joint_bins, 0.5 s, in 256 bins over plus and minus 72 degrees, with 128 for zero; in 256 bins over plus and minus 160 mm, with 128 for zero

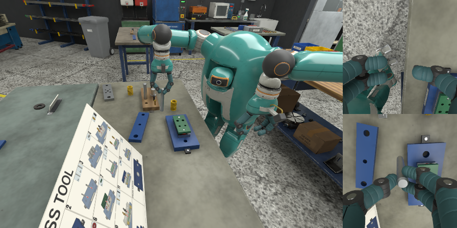R joints 99 47 -62 102 99 -101 -76, 431 -72 187, 0 -1 -100, -90 43 0, 3, tips 0 -10 145, 12 11 146, -12 9 145. L joints 96 100 -73 126 -72 87 22, 348 330 176, 0 0 -100, 89 -45 0, 30, tips 0 24 130, 12 -23 131, -12 -23 131. Torso joints 470. Base. Camera 834 517 553, -51 -65 -57, -80 60 3

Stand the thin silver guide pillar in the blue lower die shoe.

143 96 121 97 128 130 132 0 128 128 128 128 128 128 128 128 128 128 128 128 128 128 128 128 61 128 128 128 128 128 128 128 128 128 128 128 128 128
